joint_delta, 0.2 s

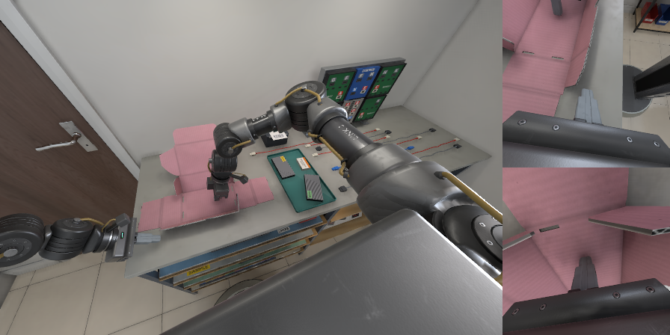R joints 88 14 -111 97 -54 -4 89, 496 -38 17, 4 26 -97, -99 13 0, 0. L joints 80 55 -109 119 -36 2 47, 411 191 33, 0 -62 -79, -98 13 -11, 0. Torso joints 754. Base. Camera 116 -29 607, 61 -26 -75, -39 -92 0

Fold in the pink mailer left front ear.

R490497495489507496492500 L523440516463483514546500 T499 B500500500
